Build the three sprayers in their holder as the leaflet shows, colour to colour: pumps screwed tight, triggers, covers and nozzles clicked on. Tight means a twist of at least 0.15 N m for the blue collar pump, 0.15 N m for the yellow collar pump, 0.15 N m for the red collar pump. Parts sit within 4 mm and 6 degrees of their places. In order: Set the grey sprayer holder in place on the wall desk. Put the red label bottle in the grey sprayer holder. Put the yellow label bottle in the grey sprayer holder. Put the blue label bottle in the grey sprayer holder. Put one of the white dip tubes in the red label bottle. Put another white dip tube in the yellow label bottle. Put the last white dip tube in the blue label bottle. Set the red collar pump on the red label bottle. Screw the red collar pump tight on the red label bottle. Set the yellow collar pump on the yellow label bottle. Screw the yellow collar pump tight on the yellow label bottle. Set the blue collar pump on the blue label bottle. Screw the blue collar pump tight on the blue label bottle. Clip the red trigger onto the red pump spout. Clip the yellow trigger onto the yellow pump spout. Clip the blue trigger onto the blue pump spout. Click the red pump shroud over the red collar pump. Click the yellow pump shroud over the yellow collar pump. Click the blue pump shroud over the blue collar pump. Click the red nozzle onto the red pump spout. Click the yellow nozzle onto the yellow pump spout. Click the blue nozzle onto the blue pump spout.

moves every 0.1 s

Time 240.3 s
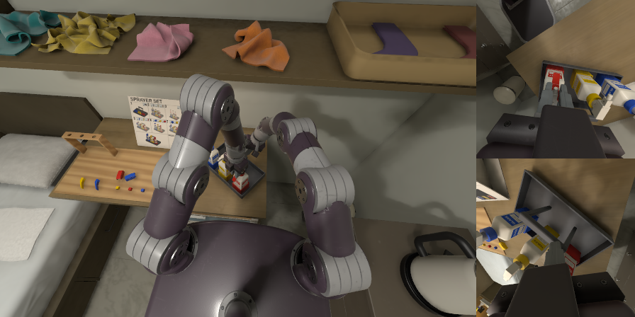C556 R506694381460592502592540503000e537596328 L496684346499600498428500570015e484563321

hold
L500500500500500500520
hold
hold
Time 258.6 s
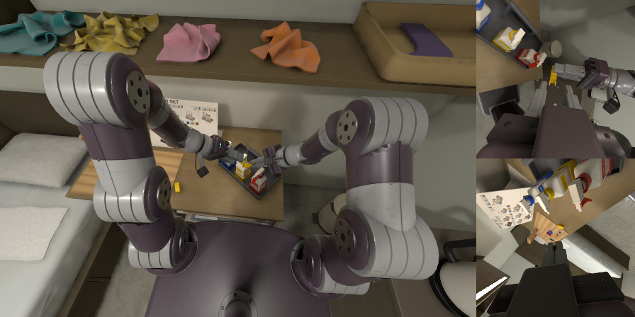C556 R512654342432569525534560427005e550554295 L498640338572569511569432474035e455540297

hold
hold
hold
hold
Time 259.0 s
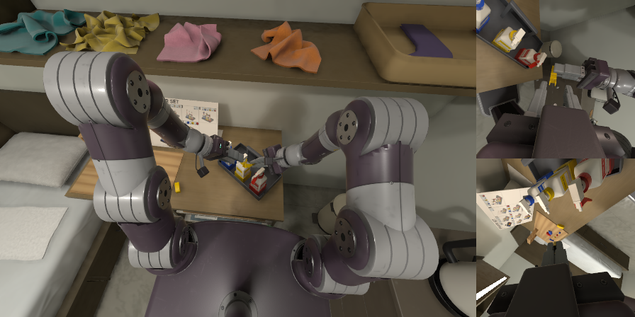C556 R513654342432569525534560427005e552554295 L499640338572568511568432474035e456540297

hold
L504504500
L507510501500499500500
L511514502
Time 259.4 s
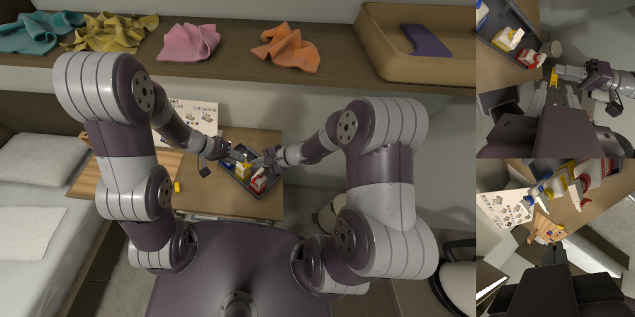C556 R513654342432569525534560427005e551554295 L500642338572568511569432475035e457541300

L514515502
L513513501
L511510500
L507505499
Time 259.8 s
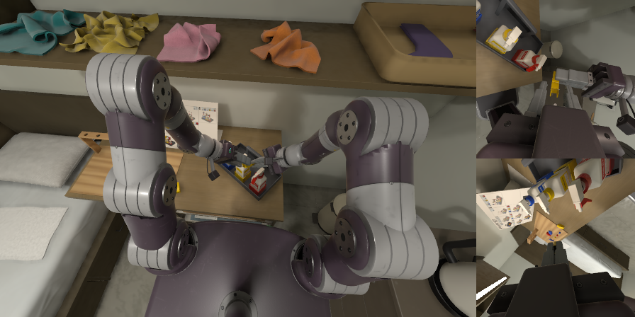C556 R513654342432569525534560427005e551554295 L506648339572568511569432475035e460545306

L503502499
L501501499
hold
hold
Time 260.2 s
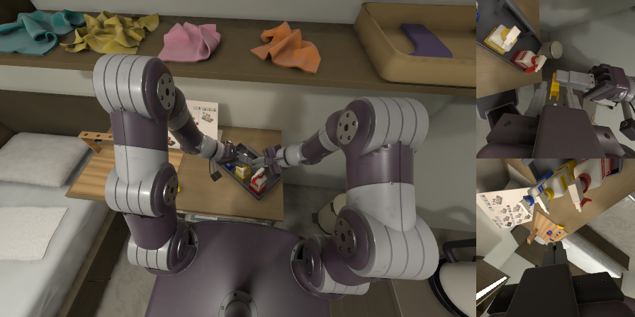C556 R513654342432569525534560427005e551554295 L507649340572568511569432475035e461546307

L500499499500499500465
Le499503496
hold
hold
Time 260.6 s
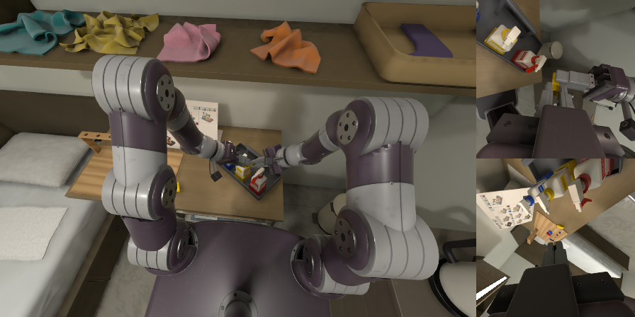C556 R513654342432569525534560427005e551554295 L507649340572568512569432476016e461546306

hold
hold
R500499499500500500521
hold
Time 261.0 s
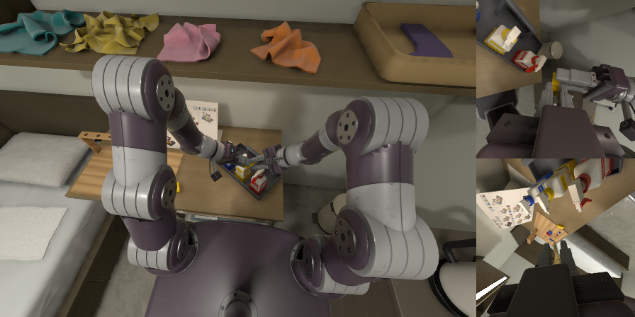C556 R513654342432569525534560427026e551554295 L507649340572568512569432476016e461546306

hold
hold
R504495497 L495495498
R512487494 L487487497
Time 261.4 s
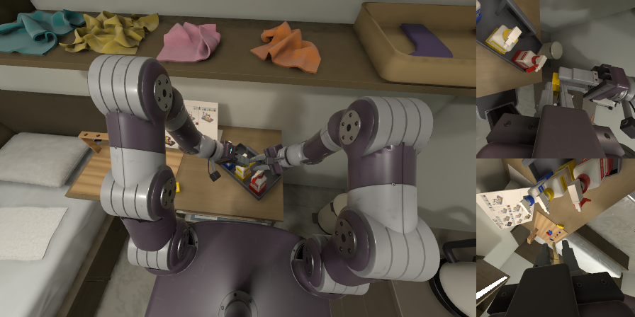C556 R514652341432569525534560427026e552553294 L505648339572568512569432476016e460545305

R517482493 L482484497496496501500
R518482493500500499500 L481488499487489504500
R516488498499499498474 L483498505480481507500
R514497507499498497500 L487510512475473509500
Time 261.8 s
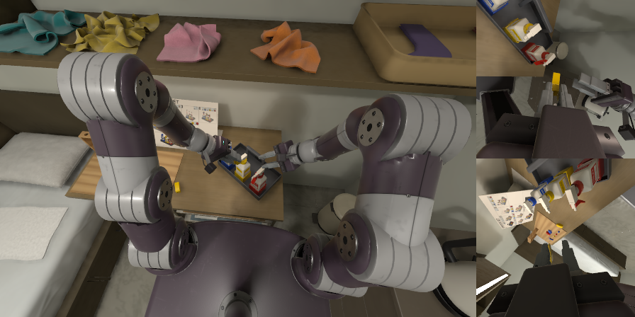C556 R522646341433570525536559428026e555548290 L497645341565575511575434507016e457541300

R511509517498498496500 L490519516473468510500
R509520526498498494500 L493523517473465511500
R508528533498497492500 L495524515475462512500
R506533536498496491500 L496524513477461513500
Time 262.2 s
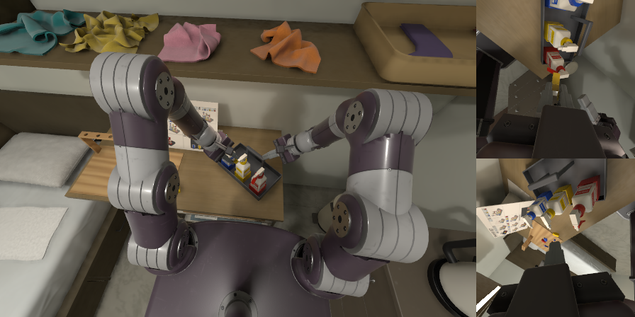C556 R526656353439578518545552427000e556554300 L494655347546588507562462568016e461545306

R504537536497496491500 L497524512479460513500
R502538536497496490500 L497524512482458513500
R501540535498496490500 L498525511485457514500
R501541533498496491500 L498525510487456514500
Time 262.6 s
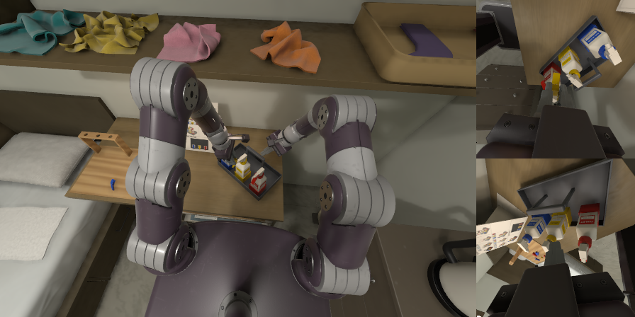C556 R527674369450586509557541428000e554570317 L493667353524597504510494599016e469551314

R501542529498496491500 L498525509490456514500
R500541524498497492500 L497525508492455514500
R500536516498498494500 L497524505495461513500
R500528506499498496500 L498523501498472510500
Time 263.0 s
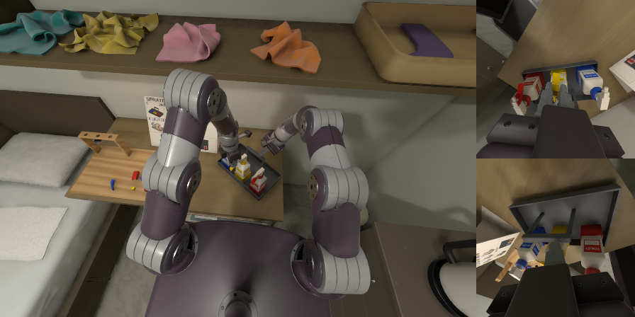C556 R527691378459591503564531430000e550588327 L492678356503600500452501588016e477560320

R499519500 L499518499499484506500
R499511499 L499512498
R499511499 L499507499500498500500
L499504501500499500500
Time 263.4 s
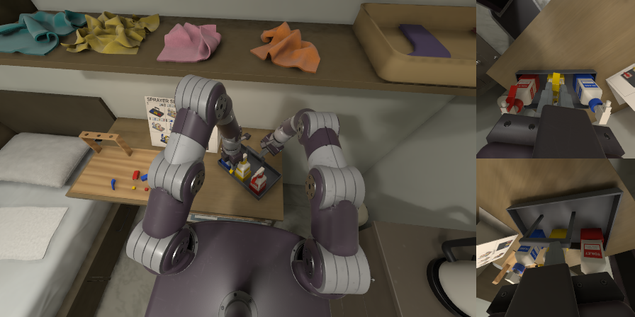C556 R527693380460591504565531431000e550592331 L492683357500600500443500582016e480565326

hold
hold
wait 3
L500500502
L500500503
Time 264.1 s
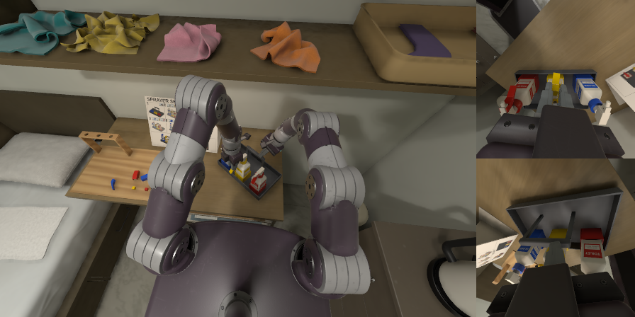C556 R527693380460591504565531431000e550591330 L492684357500600500443500582016e480566326

hold
hold
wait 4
L501500502
L503502503500501500500
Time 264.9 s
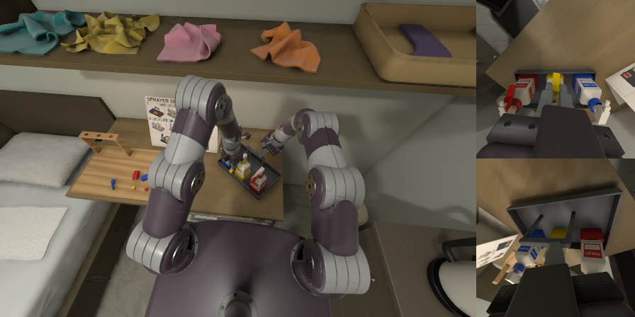C556 R527693380460591504565531430000e550591330 L492684358500600500443500582016e480566326

L503502504
L503501504
L503500504
L503500504
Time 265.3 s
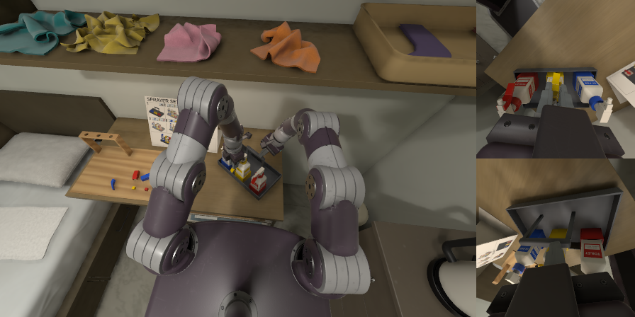C556 R527693380460591504565531430000e550591330 L493684359500600500444500583016e481567326

L503500505
L503500505
L503500505
L504500505
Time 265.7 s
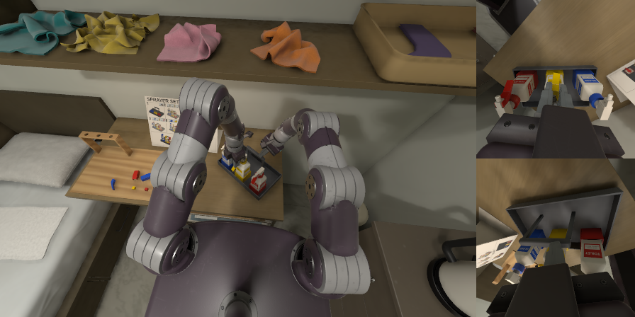C556 R527693380460591504565531430000e550591330 L495684361500600500444500583016e481568327

L504500505500498500500
L504500504500494500500
L505500503500491500500
L505500503500489500500
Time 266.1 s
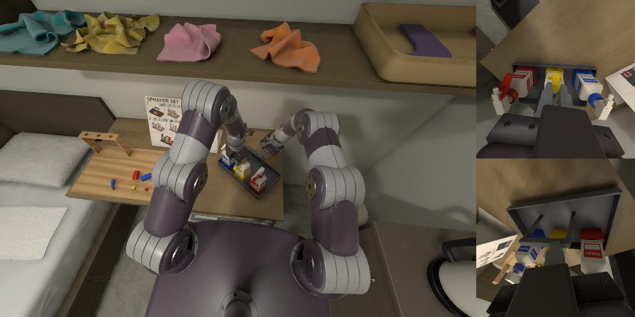C556 R527693380460591504565531430000e550591330 L497684362500600500436500577016e482568327

L505500503500490500500
L504500503500494500500
L504500503500497500500
L504500504
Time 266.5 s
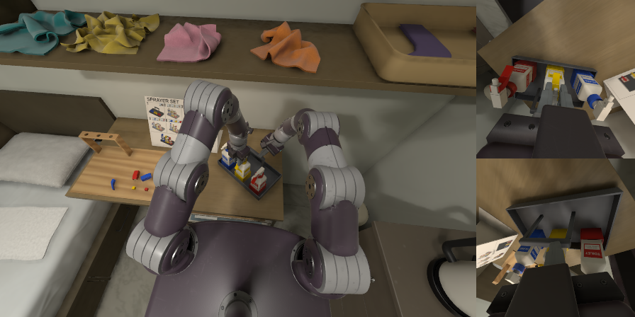C556 R527693380460591504565531430000e550591330 L498684363500600500430500571016e483569327

L503500504499500500500
L503501504
L503501504
L503501505500500500500
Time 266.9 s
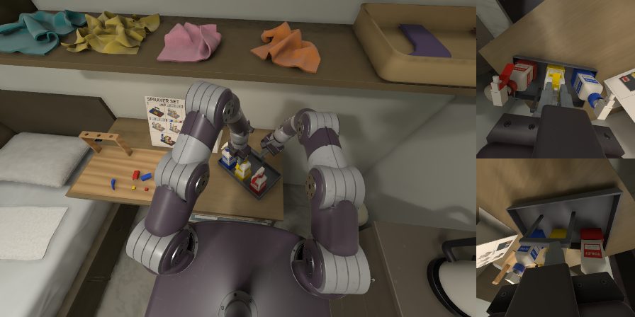C556 R528693380460592504565531430000e551591331 L499684364499600499429500571016e484570328

L504501505
L504501506
L505501507
R499511499499500500500 L506501508
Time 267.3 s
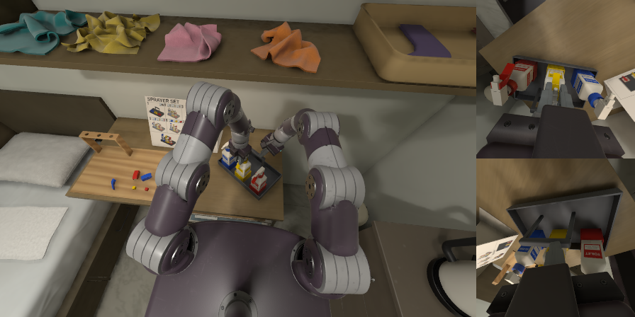C556 R528693380460592504565531431000e551591331 L500683365499600498429501571016e484571328

L506502508
L506502508
R501501502500500500500 L501501502500500500500
L501502502501500500500
